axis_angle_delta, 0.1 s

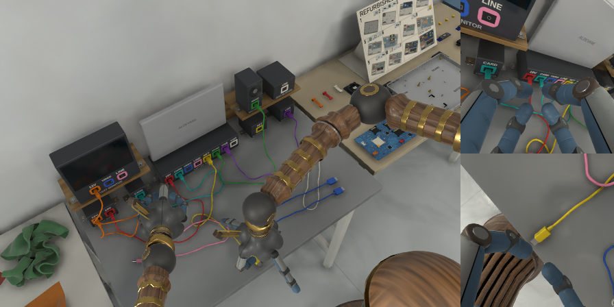R 459 234 64, 0 0 -100, 17 -99 0, 25, tips 0 -23 163, 146 0 157, 0 22 163, -143 0 160. L 747 377 150, 81 -40 -43, 29 -36 88, 25, tips 0 23 179, 22 0 179, 0 -22 179, -22 0 179. Base. Camera 87 520 1184, 52 -31 -80, -56 -83 -5

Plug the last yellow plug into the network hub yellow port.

right position: 0.8 0.1 -2.7; rotation: -0.07 -0.14 -0.99 0.6; gripper: 2.5; thumb: 0.0 0.0 -0.1; index: 0.0 0.0 0.0; middle: 0.0 0.0 0.0; ring: -0.4 0.0 -0.4
left position: 0.0 0.0 0.0; gripper: 2.5; thumb: 0.0 0.0 0.0; index: 0.0 0.0 0.0; middle: 0.0 0.0 0.0; ring: 0.0 0.0 0.0
base: 0.0 0.0 0.0
